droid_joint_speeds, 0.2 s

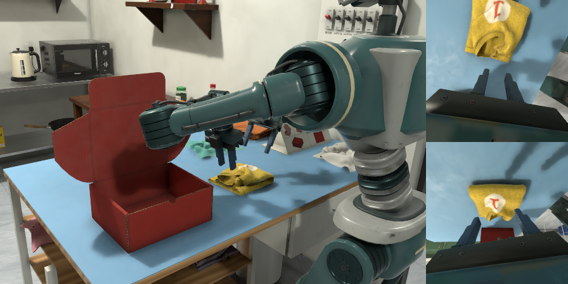R joints 60 35 -72 96 -93 71 -55, 446 -50 113, -8 49 -87, -95 -30 -8, 75. L joints 64 47 -79 116 73 -76 -15, 395 125 109, 4 -24 -97, -99 -15 -1, 35. Torso joints 440. Base. Camera -428 869 570, 72 -60 -33, -63 -78 3

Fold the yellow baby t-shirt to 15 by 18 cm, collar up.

[-0.30, -0.06, 0.00, -0.16, -0.04, -0.36, 0.22, 0.32, 0.00, 0.00, 0.00, 0.00, 0.00, 0.00, 0.00, 0.68, 0.000, 0.000, 0.000, 0.00]
